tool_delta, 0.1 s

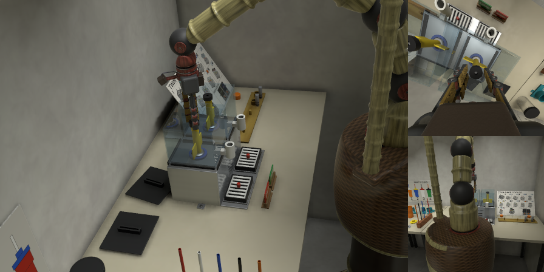R -120 865 1310, 0 100 0, 21 0 -98, 42. Base. Camera 1164, -6 58 81, 100 10 0

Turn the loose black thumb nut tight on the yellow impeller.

R500500500500499455500 B500500500
